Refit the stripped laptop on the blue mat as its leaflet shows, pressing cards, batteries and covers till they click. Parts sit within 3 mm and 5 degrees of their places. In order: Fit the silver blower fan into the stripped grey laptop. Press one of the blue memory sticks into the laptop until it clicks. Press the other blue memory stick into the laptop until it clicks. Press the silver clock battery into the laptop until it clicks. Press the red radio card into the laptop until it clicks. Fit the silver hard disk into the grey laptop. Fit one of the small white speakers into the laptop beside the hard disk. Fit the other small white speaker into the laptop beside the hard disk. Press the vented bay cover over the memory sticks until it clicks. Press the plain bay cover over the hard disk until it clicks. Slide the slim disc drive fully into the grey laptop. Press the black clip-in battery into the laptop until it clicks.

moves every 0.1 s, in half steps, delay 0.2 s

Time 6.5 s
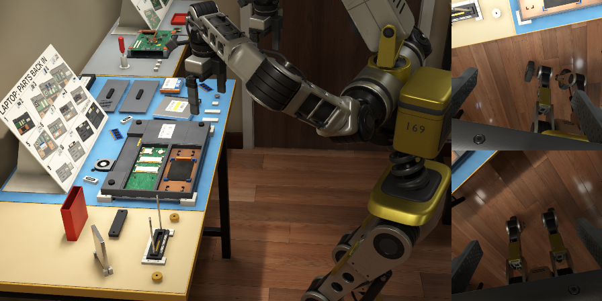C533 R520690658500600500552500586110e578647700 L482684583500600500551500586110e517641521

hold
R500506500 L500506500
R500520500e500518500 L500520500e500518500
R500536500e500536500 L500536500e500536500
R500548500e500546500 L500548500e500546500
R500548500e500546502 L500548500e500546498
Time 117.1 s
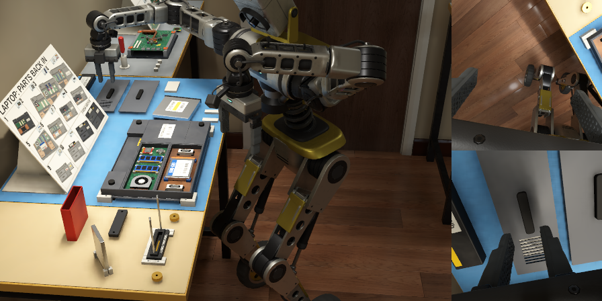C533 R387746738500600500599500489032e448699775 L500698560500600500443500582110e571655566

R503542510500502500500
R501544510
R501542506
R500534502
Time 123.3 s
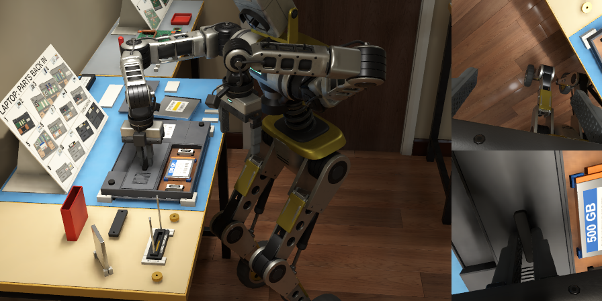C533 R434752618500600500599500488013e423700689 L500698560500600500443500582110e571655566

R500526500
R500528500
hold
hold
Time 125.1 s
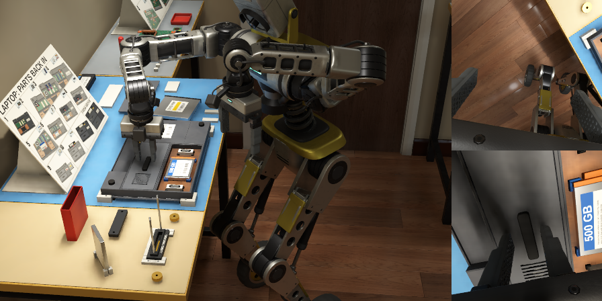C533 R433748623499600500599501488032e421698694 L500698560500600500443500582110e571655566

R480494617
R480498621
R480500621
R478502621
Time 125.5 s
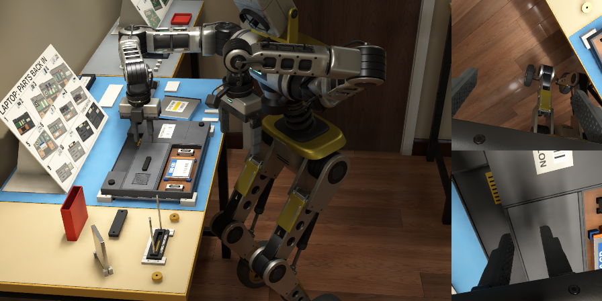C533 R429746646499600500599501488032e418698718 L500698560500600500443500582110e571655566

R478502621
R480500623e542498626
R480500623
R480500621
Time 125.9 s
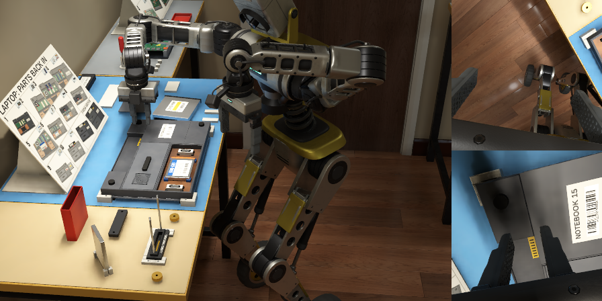C533 R424746672499600500599500488032e424699744 L500698560500600500443500582110e571655566

R480502619
R480500619
R478500621
R478500621
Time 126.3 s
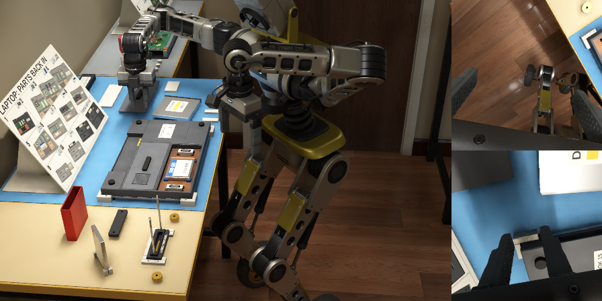C533 R420746698500600500599500488032e440699767 L500698560500600500443500582110e571655566

R480500619
R483500611
R484500599e567502538
R486500575e546506524
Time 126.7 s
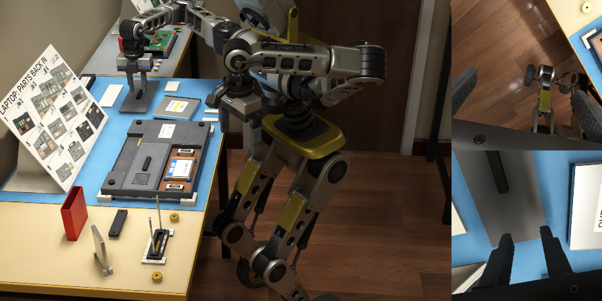C533 R416746723500600500599500488032e458699781 L500698560500600500443500582110e571655566

R490500551
R496500526
R499500508
hold
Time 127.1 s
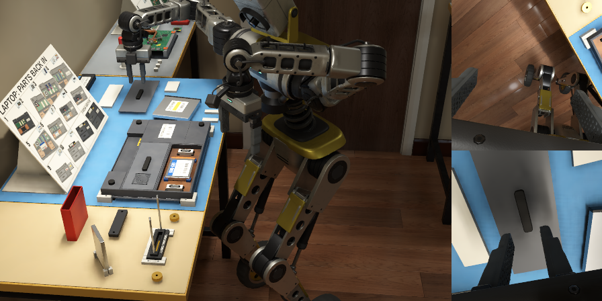C533 R414746735500600500599500488032e466700784 L500698560500600500443500582110e571655566

hold
hold
R500516504
R499532508
R501544510
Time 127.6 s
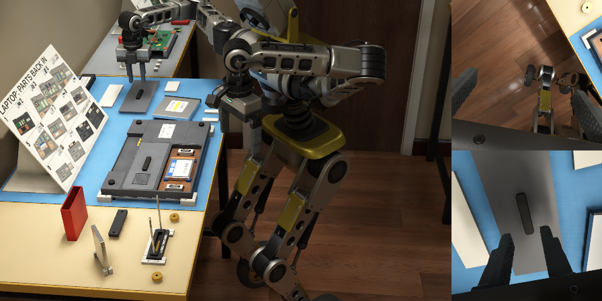C533 R414747735500600500599500488032e466699784 L500698560500600500443500582110e571655566

R501546510
R501542506
R500534504
R500524502
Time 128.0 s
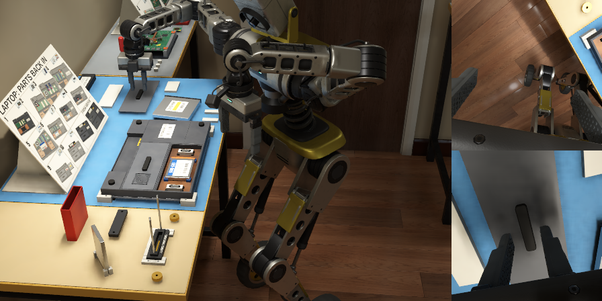C533 R414756737500600500599500488032e468699785 L500698560500600500443500582110e571655566

R500514500
hold
hold
R500500500
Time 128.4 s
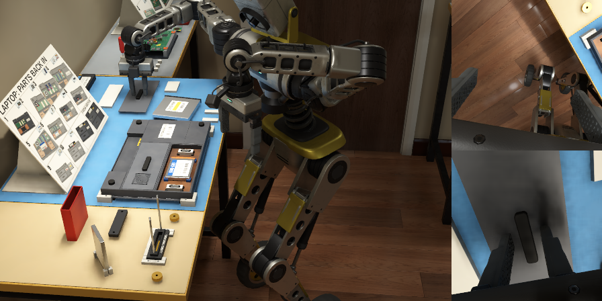C533 R414760737500600500599500488032e468698785 L500698560500600500443500582110e571655566

hold
R500500500500500500468
hold
hold
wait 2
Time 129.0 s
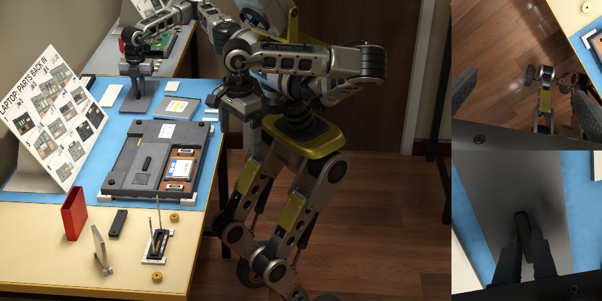C533 R414760737500600500599500488013e468698785 L500698560500600500443500582110e571655566

hold
R500482498
R503462492
R511444469e488506497
R521438442e469510487
R529450414
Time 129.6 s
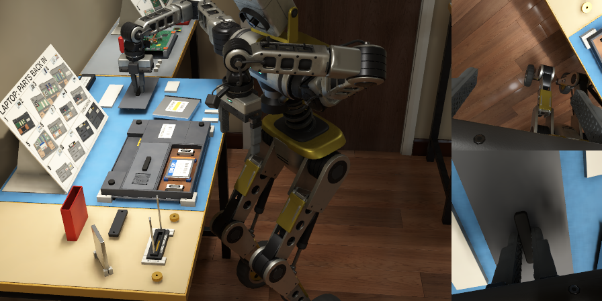C533 R415753734500600500599500488013e467699785 L500698560500600500443500582110e571655566

R537470395
R542486387
R542496385
R544500383
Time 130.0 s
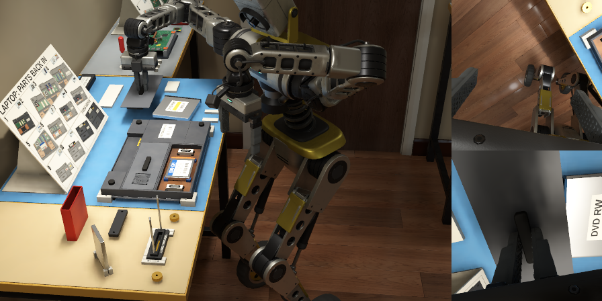C533 R422745714499600501599501488013e453699778 L500698560500600500443500582110e571655566

R542500381
R542500383e414496400
R542500383e421490391
R542500383
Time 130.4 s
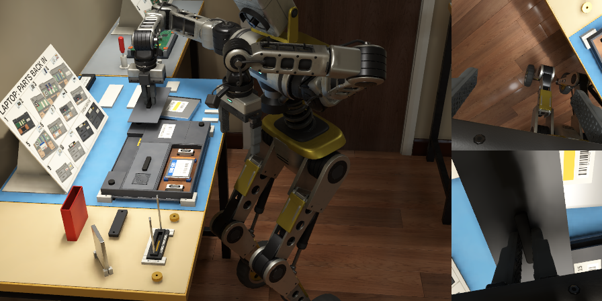C533 R431745689500600501599500488013e433699760 L500698560500600500443500582110e571654566

R542500383
R542500383
R542500383
R542500383e483492370
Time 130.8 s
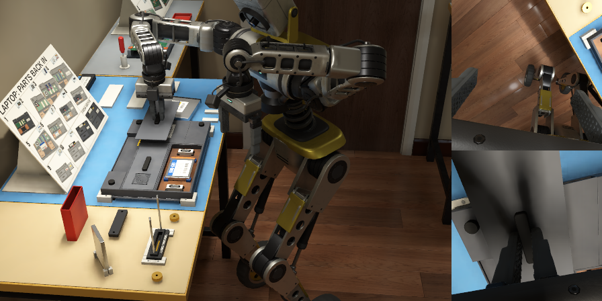C533 R440745664500600501599501488013e420698732 L500698560500600500443500582110e571654566

R542500383e497490369
R542500381e509494372
R542500383e520494377
R537502391498500500500
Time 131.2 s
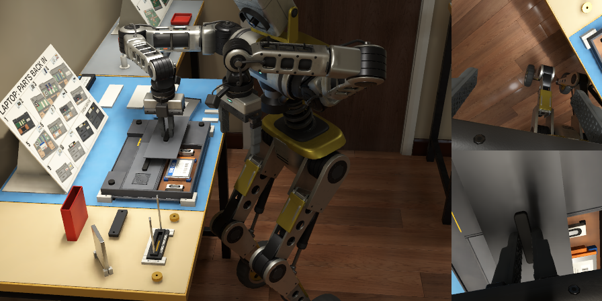C533 R449746639500600501599500488013e419697704 L500698560500600500443500582110e571654566

R532504402
R524508426
R516510451
R506508476
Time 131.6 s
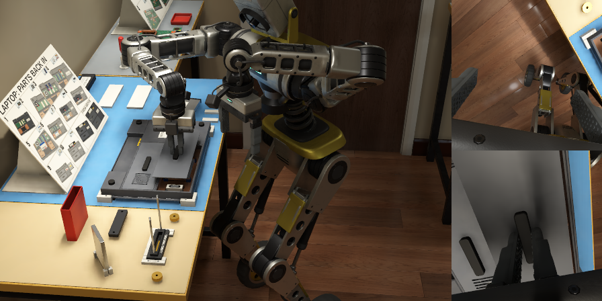C533 R457747619500600501599500488013e425696683 L500698560500600500443500582110e571655566

hold
R498500500
hold
hold
R500506500
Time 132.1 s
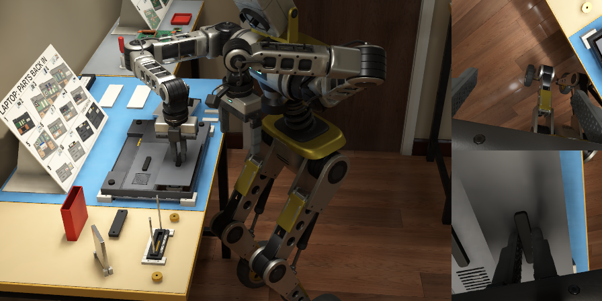C533 R458748616500600500599500488013e427697680 L500698560500600500443500582110e571655566

R500514500
R500518500
R500514500
R500512500
R500510500
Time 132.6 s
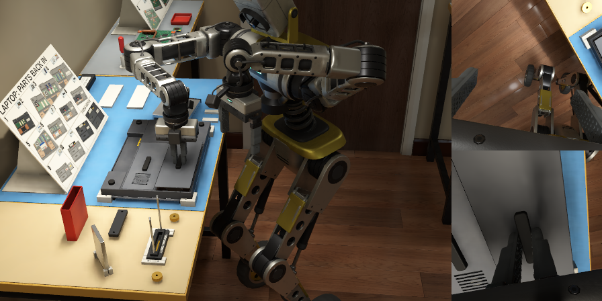C533 R458750616500600500599500488013e427698680 L500698560500600500443500582110e571655566

R498510500
R498510502
R500516502
R500522502
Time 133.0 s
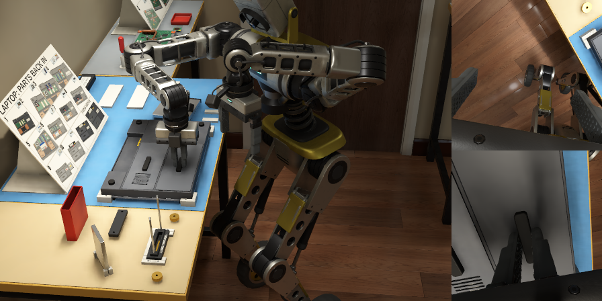C533 R457752615500600500599500488013e427699681 L500698560500600500443500582110e571655566

R500526500
hold
R500526502
hold
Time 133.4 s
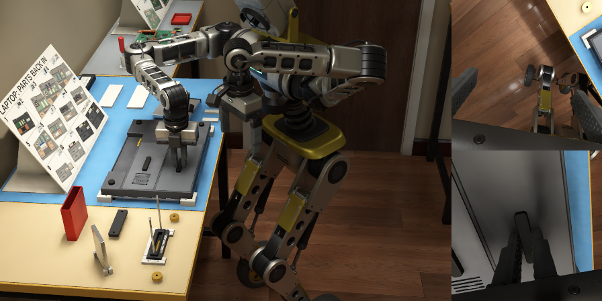C533 R458753616500600500599500488013e427699680 L500698560500600500443500582110e571655566

hold
R500512502
R500500502500500500511
R500498502
hold
R500498500
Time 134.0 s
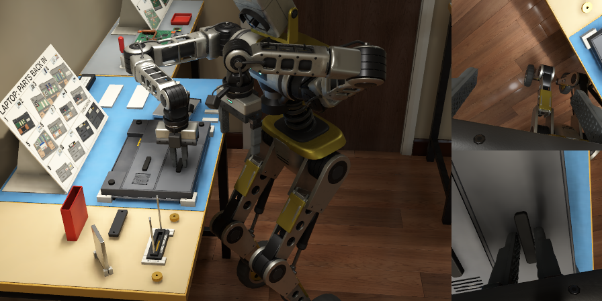C533 R457752616500600500599500488024e426699681 L500698560500600500443500582110e571655566

hold
hold
R500482502500502500500
R497466510500504500503
R493460538500514500500
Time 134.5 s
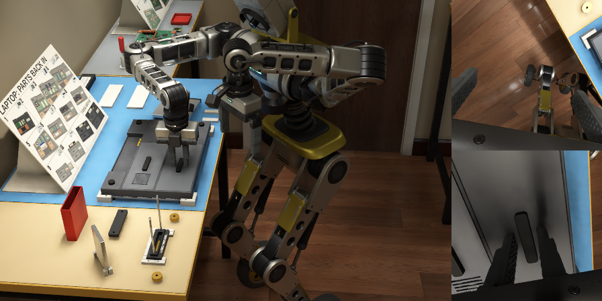C533 R458751616500600500599500488024e426699681 L500698560500600500443500582110e571655566

R486462571500526498500
R480472597500540500500
R479486611500550500503
R478496619502556498503
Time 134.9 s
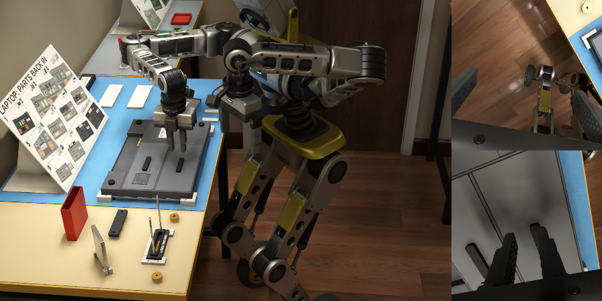C533 R455743629500600499595500470024e422695693 L500698560500600500443500582110e571655566

R478498619502556498500
R479500609502550500500
R482502597502542500500
R488502575502532500500
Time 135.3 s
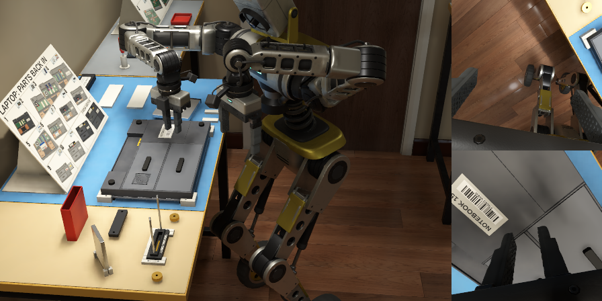C533 R450742653500600499577500436027e418695718 L500698560500600500443500582110e571655566

R492500551502520498500
R496500526
R499502508500502500500
R500502500
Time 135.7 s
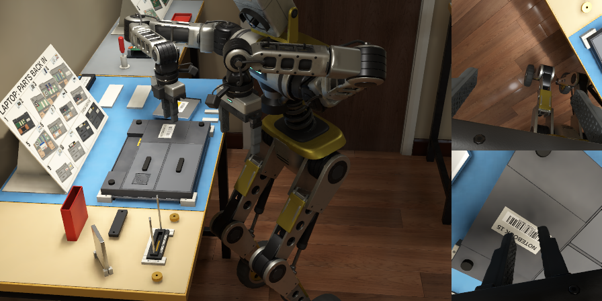C533 R448742665500600500565500424027e420696731 L500698560500600500443500582110e571655566

hold
R498500502502502500489
R497500516502506500500
R491500535500512500500
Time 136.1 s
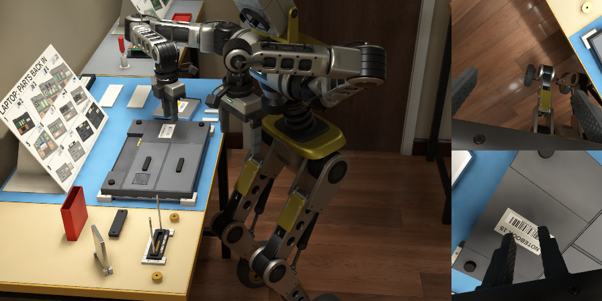C533 R448743665500600500565500424016e420696731 L500698560500600500443500582110e571655566

R483500563498522500500
R477502584500532500500e539502604
R472504600500542500500
R467504608500550500500
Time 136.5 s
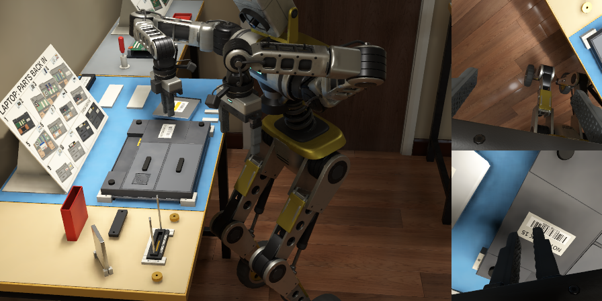C533 R445743677500600500552500415016e425697746 L500698560500600500443500582110e571654566

R464504613502556500500
R466502614502556500500
R472502616500556500500e616514596
R480502617500554500500e622516580
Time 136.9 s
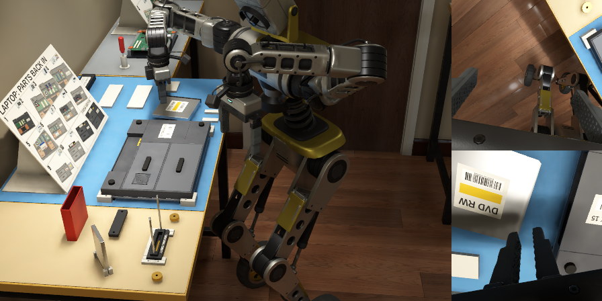C533 R438744701500600500516500401016e445698772 L500698560500600500443500582110e571654566

R489502609502546500500e618518558
R496500596502538500500
R502502572502528500500
R504502550502518500500
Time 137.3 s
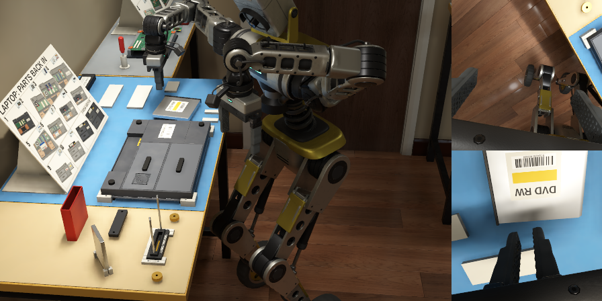C533 R435744723500600499481499402016e470701786 L500698560500600500443500582110e571655566

R504500526
R501500508
hold
hold
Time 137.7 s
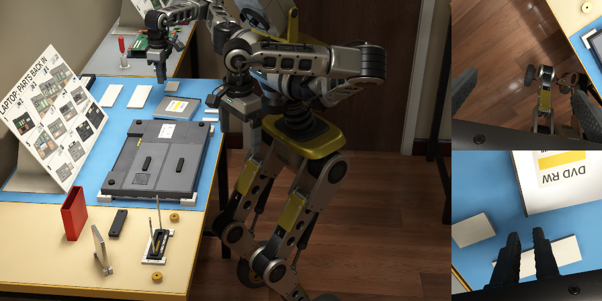C533 R436744730500600500473500404016e478702788 L500698560500600500443500582110e571655566

R496516500
R492530501
R492536501
R494536501
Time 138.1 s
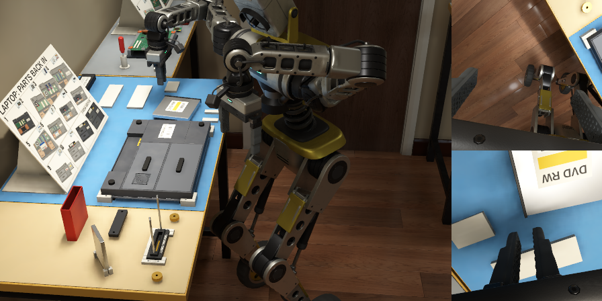C533 R435747730500600500474500404016e478701788 L500698560500600500443500582110e571655566

R496536500e502504500 Le500498500
R496536500
R498534500
R500532500
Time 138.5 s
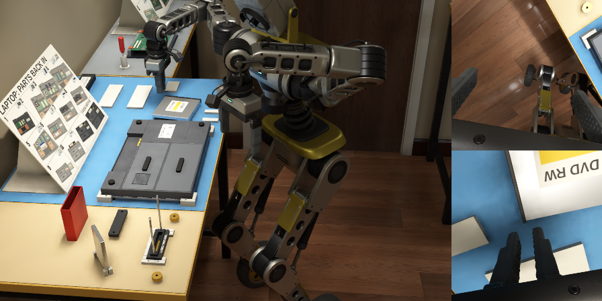C533 R434755730500600500473500404016e478701788 L500698560500600500443500582110e571654566

R502522498
R502514498
R504506498
R504502498
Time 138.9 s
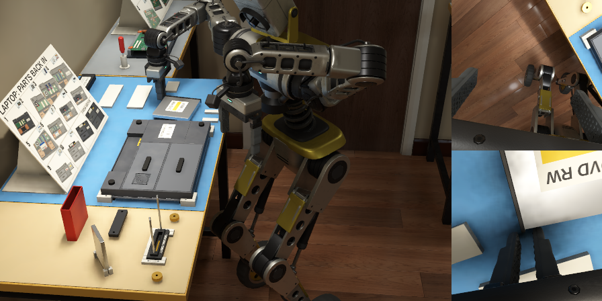C533 R434760730500600500474500404016e477700788 L500698560500600500443500582110e571654566

R504500500
R504500500
hold
hold
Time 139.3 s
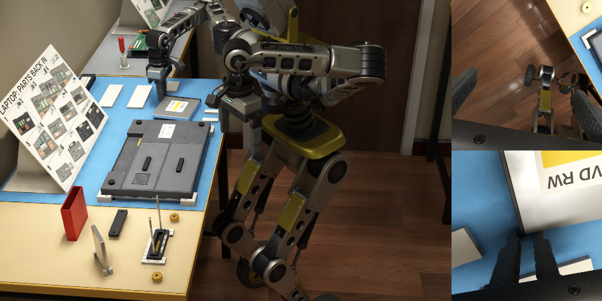C533 R435760730500600500474500404016e478700788 L500698560500600500443500582110e571654566

hold
R500500500500502500484
hold
hold
hold
